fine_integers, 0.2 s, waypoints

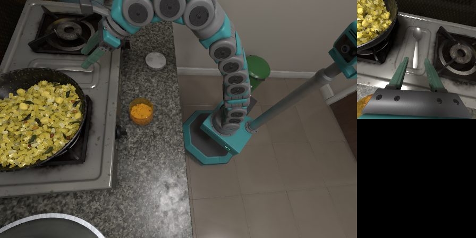R 506 -465 991, 56 -43 -71, -61 -79 0, 44. Camera 660 -54 1432, -40 -16 -90, -64 76 15
50615,-46531,99089,25524,-8709,10486,4409

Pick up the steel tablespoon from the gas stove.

52104,-47600,97517,25528,-8708,10482,4409
